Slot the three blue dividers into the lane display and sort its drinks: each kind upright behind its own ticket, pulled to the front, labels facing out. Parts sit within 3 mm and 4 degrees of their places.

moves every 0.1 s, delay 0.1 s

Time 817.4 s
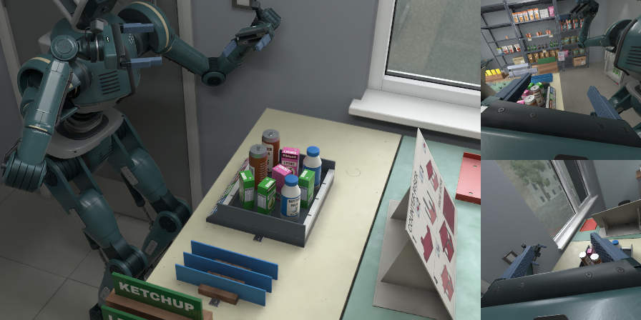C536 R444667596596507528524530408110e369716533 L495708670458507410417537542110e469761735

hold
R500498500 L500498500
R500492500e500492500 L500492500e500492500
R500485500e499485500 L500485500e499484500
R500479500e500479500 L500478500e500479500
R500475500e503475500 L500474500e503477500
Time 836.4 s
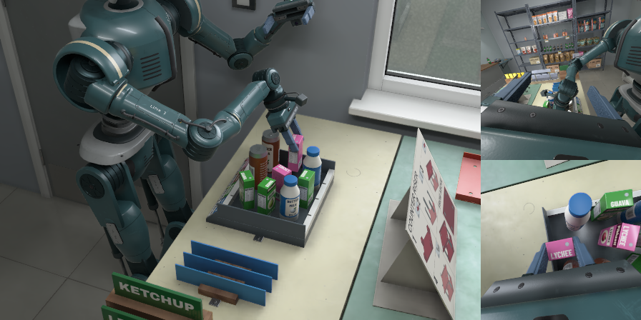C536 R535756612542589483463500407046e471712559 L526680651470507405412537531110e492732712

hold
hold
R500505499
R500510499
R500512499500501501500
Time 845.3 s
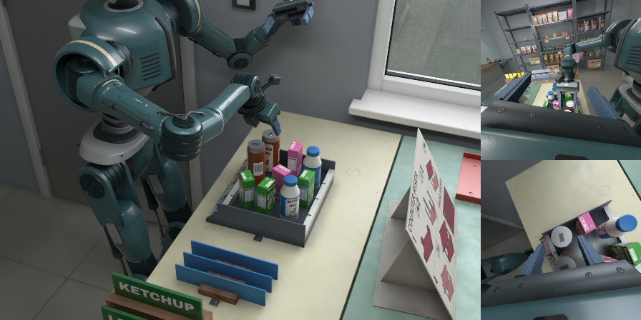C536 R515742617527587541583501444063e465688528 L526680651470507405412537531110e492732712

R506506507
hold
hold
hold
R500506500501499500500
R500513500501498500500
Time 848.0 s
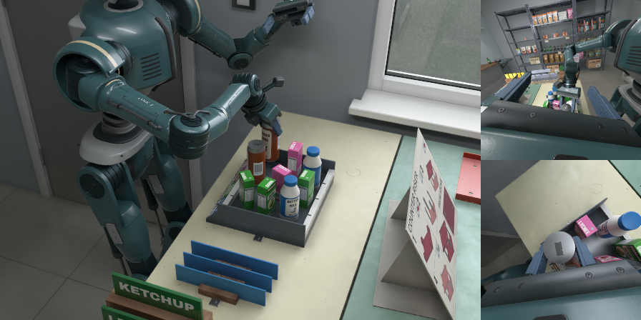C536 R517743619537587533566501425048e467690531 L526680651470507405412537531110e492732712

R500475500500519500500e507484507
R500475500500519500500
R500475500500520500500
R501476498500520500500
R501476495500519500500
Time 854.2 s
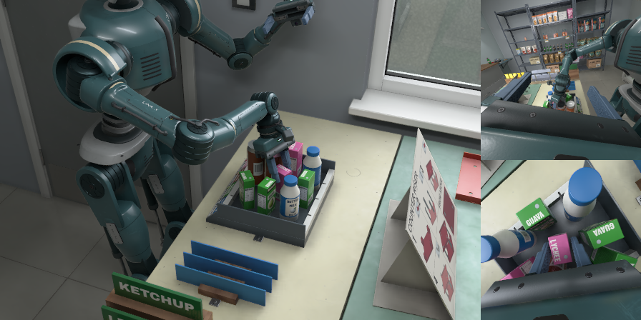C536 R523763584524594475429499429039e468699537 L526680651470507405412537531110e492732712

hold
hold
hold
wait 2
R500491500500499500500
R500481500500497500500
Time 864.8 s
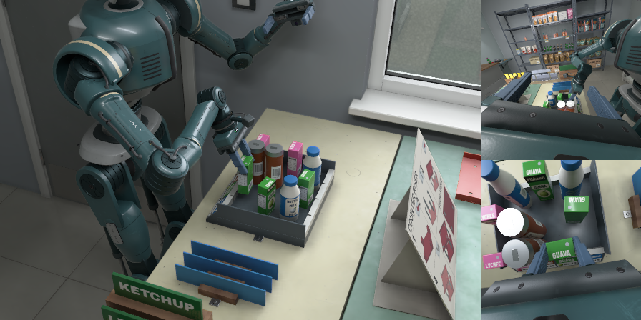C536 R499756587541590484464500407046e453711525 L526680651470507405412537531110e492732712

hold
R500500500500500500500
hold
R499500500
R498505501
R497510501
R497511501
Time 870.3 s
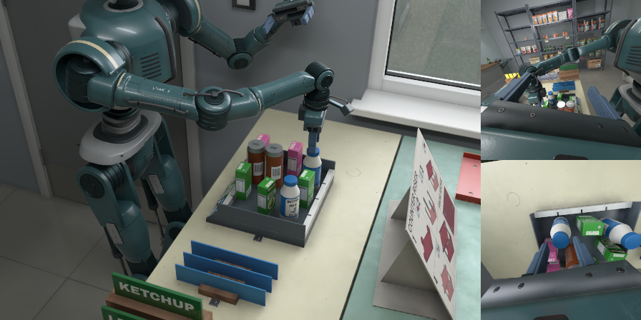C536 R544748597499600500475500403047e478694562 L526680651470507405412537531110e492732712

R500513500
R500506500
R500502500
hold
R500500500
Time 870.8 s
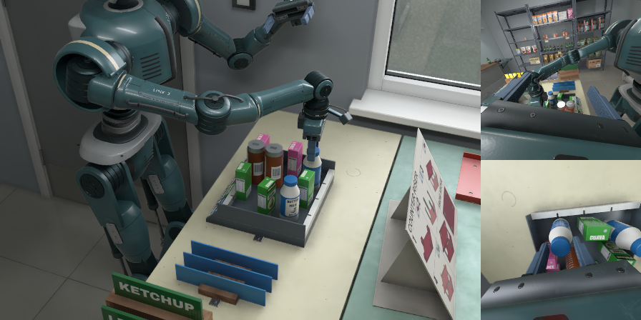C536 R544753597499600500475500403047e478696562 L526680651470507405412537531110e492732712

R500499500500500500484
hold
hold
hold
hold
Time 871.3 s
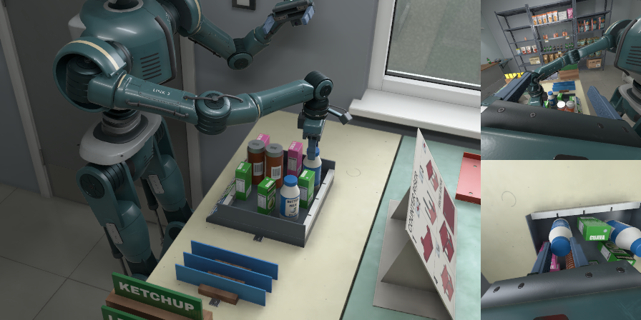C536 R544753597499600500475500403035e478695562 L526680651470507405412537531110e492732712

hold
R501491500500499500500
R501482500500497500500
R500476501500491500500
R499474500500486500500
R500473500500483500500
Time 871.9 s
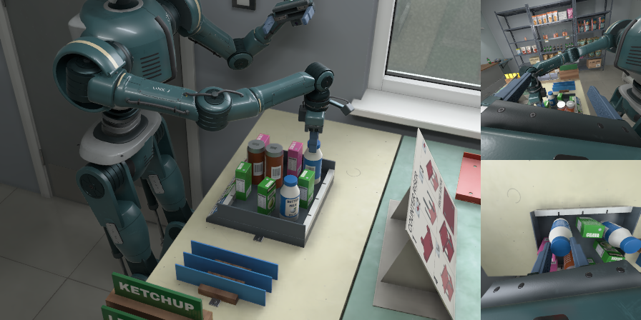C536 R544744597499600500487500401034e478691561 L526680651470507405412537531110e492732712

R500472500500482500500
R500472500500481500500
R500472499500481500500
R500472500500481500500
R500472500500482500500
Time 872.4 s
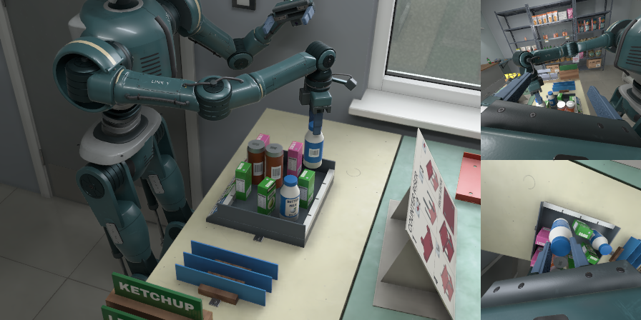C536 R544729597499600500522500402034e479683561 L526680651470507405412537531110e492732712

R500473500500482500500
R500473500500481500500
R500473501500481500500
R499473500500481500500
R495477497500482500500
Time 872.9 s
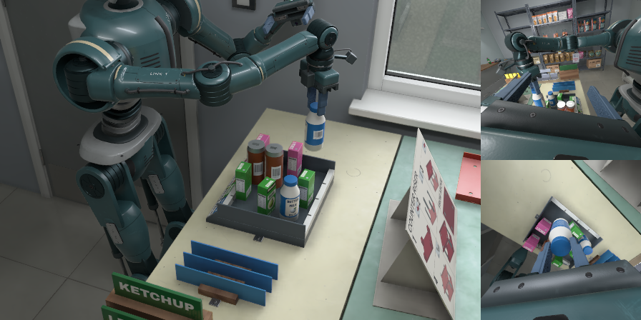C536 R544714597499600500555501416034e480674562 L526680651470507405412537531110e492732712

R490481494500483500500
R483487491500483500500e494493475
R478492488500482500500e491491467
R476496487500481500500e489492467
R476498487500481501500e488493470
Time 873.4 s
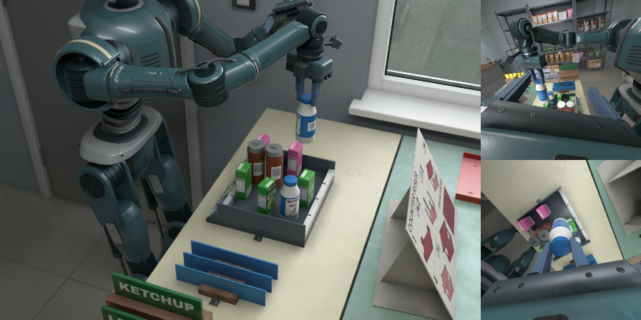C536 R535708592500600500580500439034e476670549 L526680651470507405412537531110e492732712

R476500487500481501500e487493471
R476501488501482500500e487496472
R476503487500482500500
R476504487500481501500
R477505488500481501500
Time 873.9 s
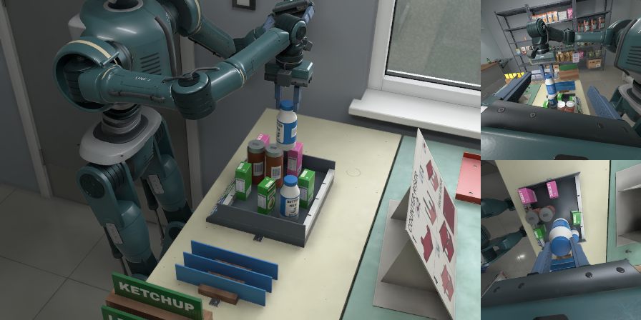C536 R522709585499600500596501471034e469669534 L526680651470507405412537531110e492732712

R477506488500481500500
R477507488500482500500
R478509488500482501500
R479510489500481501500
R479512489500481500500
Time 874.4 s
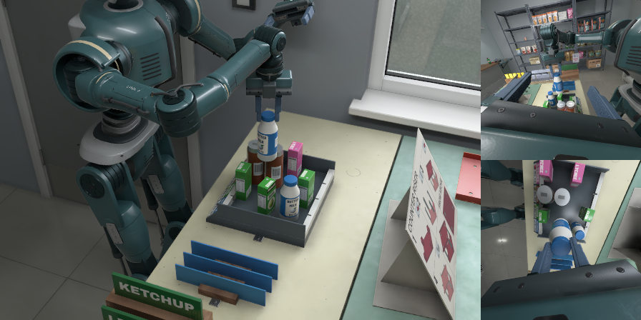C536 R509714579499600500600501507034e461673523 L526680651470507405412537531110e492732712

R479514489500482500500
R480515490500482500500
R482517491500481501500
R484518491500481501500
R485520492500481500500
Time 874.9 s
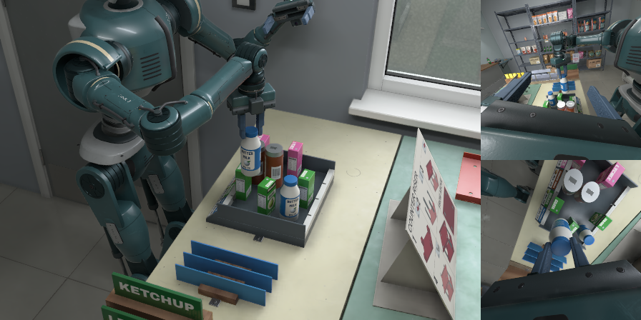C536 R499723573499600500591501541034e453679515 L526680651470507405412537531110e492732712

R487522493500482500500
R489524495500482501500
R491525496500481501500
R494524497500481500500
R496523497500483500500
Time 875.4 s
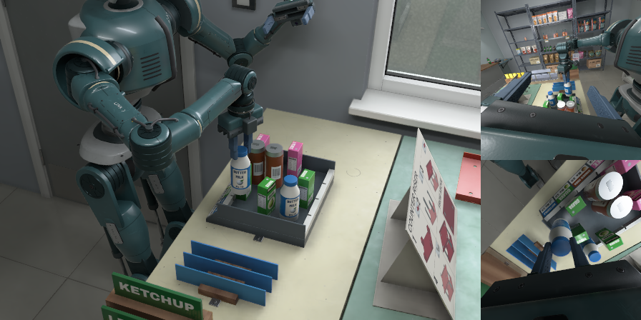C536 R494736570499600500571501570034e448685511 L526680651470507405412537531110e492732712

R497518499500487500500
R499513500500491500500
R500506500500495500500
hold
hold
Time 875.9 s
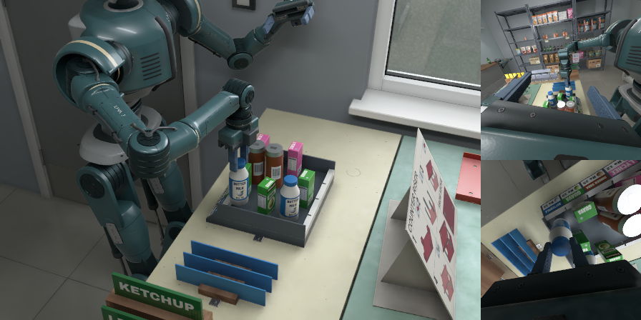C536 R493742570499600500560501580034e447688511 L526680651470507405412537531110e492732712

R499505500
R498512501
R498517501501500499500
R499519501
R499517500
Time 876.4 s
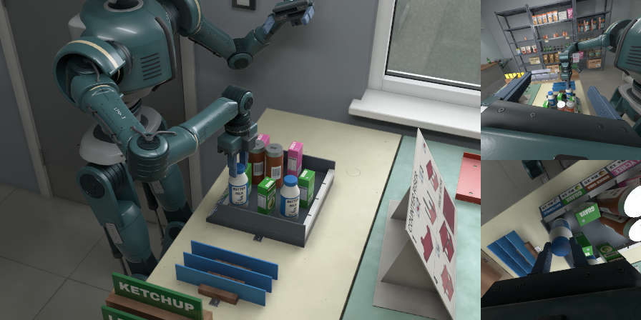C536 R492749570500600501560500580034e446692511 L526680651470507405412537531110e492732712

R500511500
R500507500
R500504500500500500512
hold
hold
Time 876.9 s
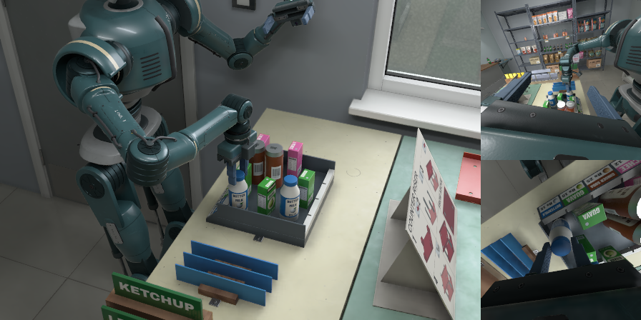C536 R492753570500600501560500580047e446693511 L526680651470507405412537531110e492732712

hold
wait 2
R500491500
R501483500
R510482500
R522488501500499500500
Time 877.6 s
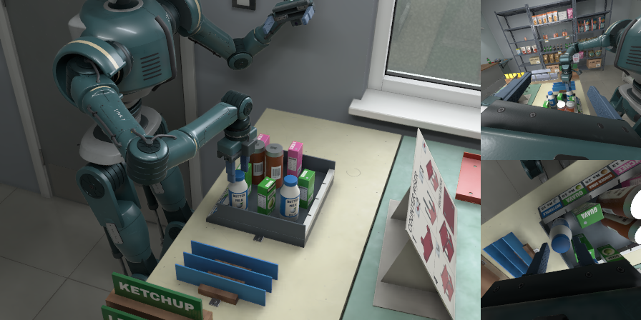C536 R493748570500600501560500580046e447691511 L526680651470507405412537531110e492732712

R535498501499497501500
R542507501499496501513
R534513501500497500500
R520514500500498499500
R508510500
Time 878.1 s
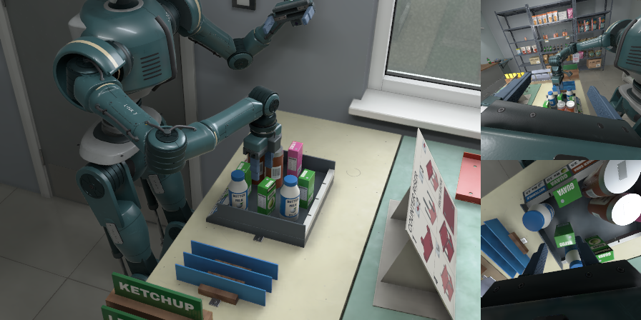C536 R510750571499600500556501583059e456692519 L526680651470507405412537531110e492732712

R503503500
R501500500500499500500
hold
R500500500500500500500
hold
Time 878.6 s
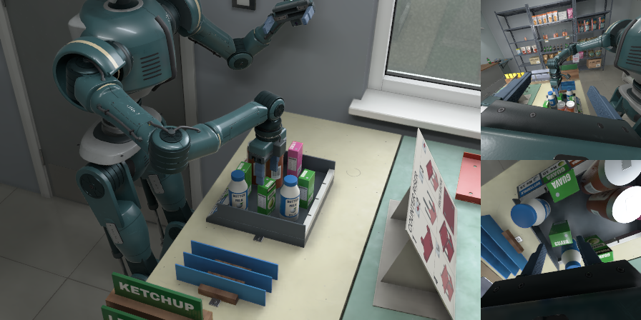C536 R511751571499600500555501584059e457692520 L526680651470507405412537531110e492732712

hold
R500505500
R500511500
R500518500
R500522500
R500520500
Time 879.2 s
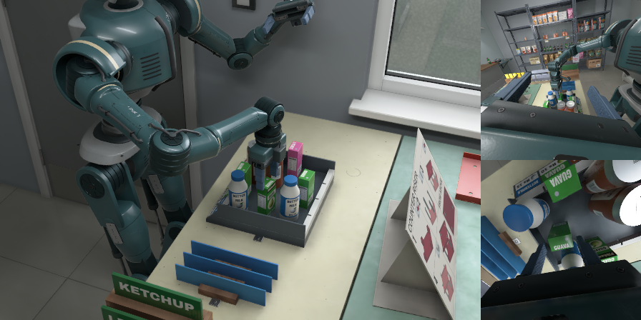C536 R511758571499600500555501584059e457695521 L526680651470507405412537531110e492732712

R500514500
R500509500
R500505500
hold
hold
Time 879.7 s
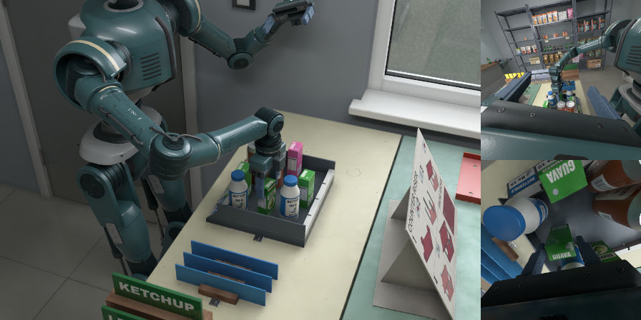C536 R511763571499600500555501584059e456698521 L526680651470507405412537531110e492732712

R500500500500500500486
hold
hold
hold
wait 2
R500493500500502500500
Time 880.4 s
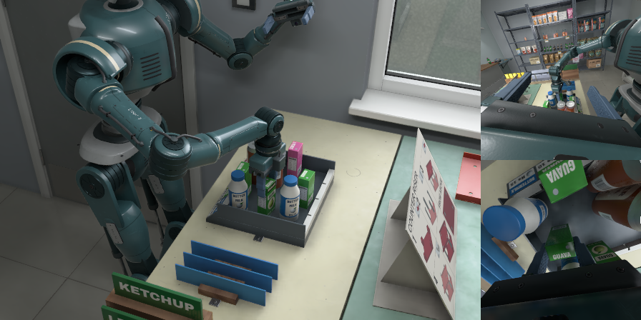C536 R511763571499600500555501584046e456698521 L526680651470507405412537531110e492732712

R500487500500505500500
R500485500500510500500
R500487500500514500500
R500489500500517500500
R500491500500519500500
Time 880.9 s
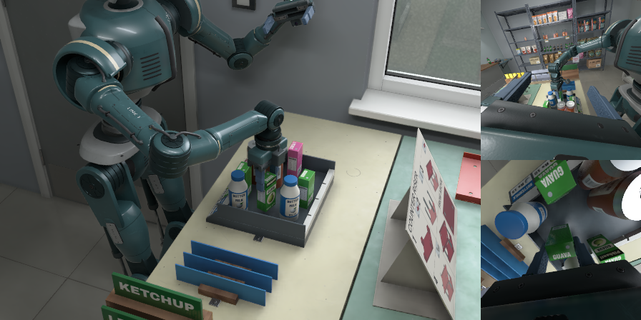C536 R511757571499600500568501573046e456695520 L526680651470507405412537531110e492732712

R500493501500519500500
R499493502500519500500
R499493503500519500500
R499493502500519500500
R499493503500519500500
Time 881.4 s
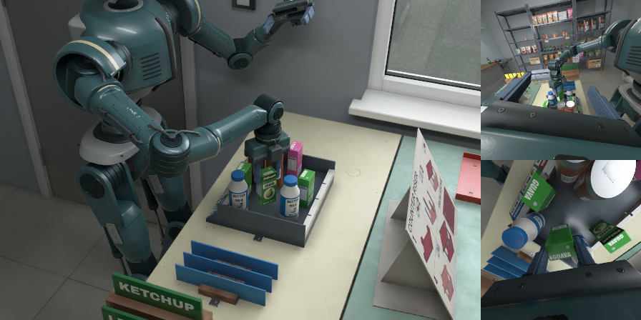C536 R511753572499600500590501544046e457695520 L526680651470507405412537531110e492732712

R498493503500518500500
R498493503500518500500
R499494503500519500500
R499494503500519500500e501497500
R498494503500519500500e501497500
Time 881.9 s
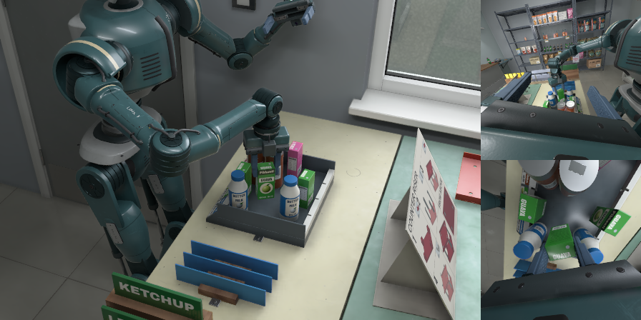C536 R510750573499600500599501510046e457694521 L526680651470507405412537531110e492732712

R498493503500519500500e501497500
R498494504500519500500
R499494504500519500500
R499494504500518500500
R498493504500518500500
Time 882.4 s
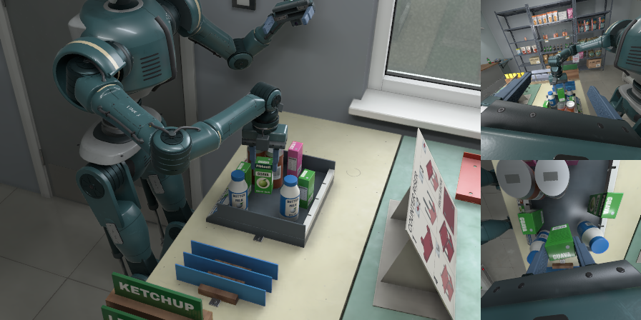C536 R509747575499600500597501474046e458693521 L526680651470507405412537531110e492732712

R498493504500519500500
R498494503500519500500
R498494503500519500500
R498494504500519500500
R498494504500519500500
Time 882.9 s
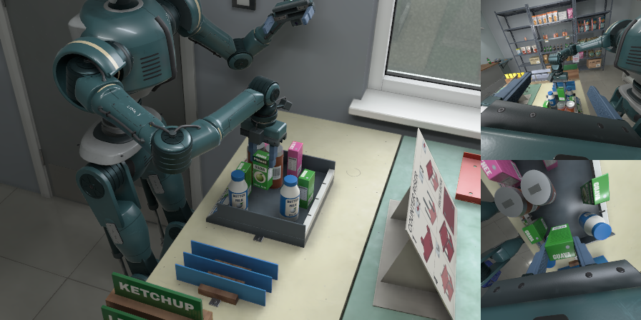C536 R508743577499600500581501442046e458693521 L526680651470507405412537531110e492732712

R498494504500519500500
R499494504500519500500
R499494504500519500500
R498494503500519500500
R498494503500519500500
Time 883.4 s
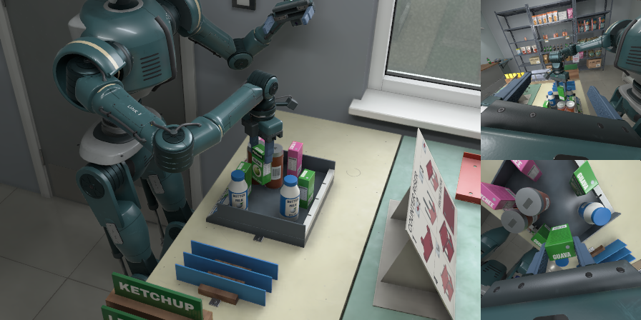C536 R508740579499600500556501417046e459693522 L526680651470507405412537531110e492732712

R498494504500519500500
R498494504500518500500
R498494504500518500500
R498494504500519500500
R498494504500519500500
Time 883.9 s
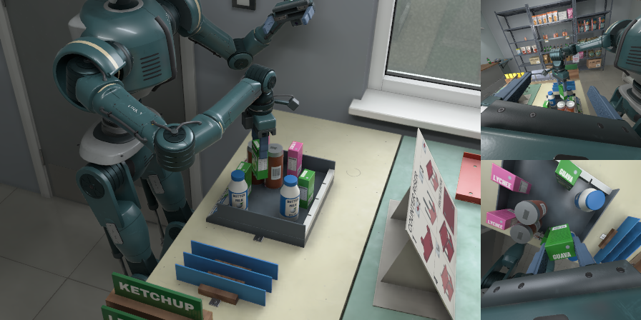C536 R506737581499600500524500403046e460693523 L526680651470507405412537531110e492732712

R498494504500519500500
R498494505500519500500
R498494505500519500500
R498494505500519500500e502492500
R498495504500518500500e502487499
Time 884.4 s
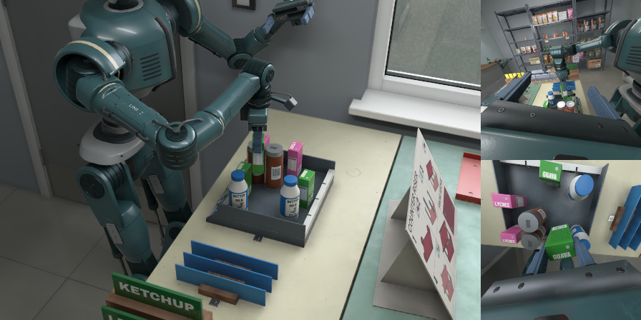C536 R505734583500600500487500401046e461691524 L526680651470507405412537531110e492732712

R498496504500517500500e502489500
R498499503500514500500e502497502
R499501502500509500500
R500501501500505501500
hold
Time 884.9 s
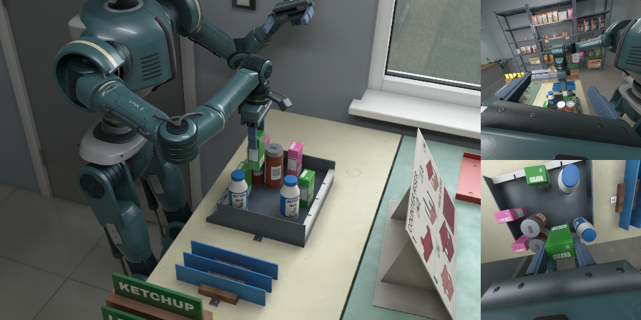C536 R505734585500600500463500407046e462689524 L526680651470507405412537531110e492732712

R500500500500500500500
hold
R499501500
R500509500
R500520500
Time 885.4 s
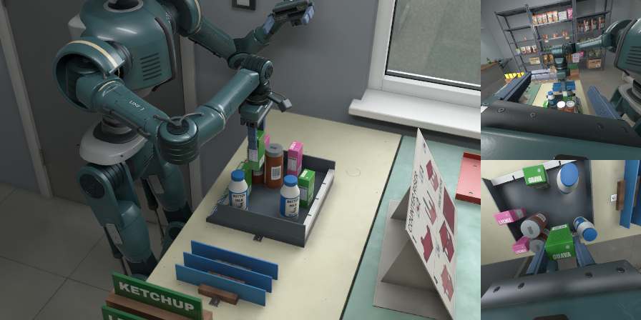C536 R505734585499600500463500407046e462690524 L526680651470507405412537531110e492732712

R500535500
R500546500
R499547500
R498541500
R498529501
